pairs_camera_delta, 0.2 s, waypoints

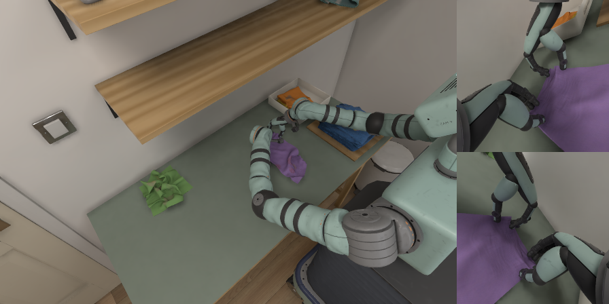R 222 -84 1223, 4 66 75, -88 -32 34, 27, tips 13 20 104, 18 58 106, 3 61 105. L 149 -31 1188, 15 60 79, 15 77 -61, 20, tips 13 -25 104, 18 -55 106, 4 -58 105. Base. Camera 1720, -7 -62 -78

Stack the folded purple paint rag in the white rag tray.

R: position x=-1 y=+0 z=+1 rotation rx=+1.3 ry=-0.6 rz=-1.0 grip=+5 thumb thumb_x=+0 thumb_y=-3 thumb_z=+0 index index_x=+0 index_y=+4 index_z=-1 middle middle_x=+0 middle_y=+1 middle_z=+0 | L: position x=+0 y=-1 z=+1 rotation rx=+0.5 ry=-0.9 rz=+1.7 grip=+7 thumb thumb_x=+0 thumb_y=+5 thumb_z=+0 index index_x=-1 index_y=-3 index_z=-1 middle middle_x=+0 middle_y=+0 middle_z=+0 | base forward=+0 left=+0 turn_left=+0.0
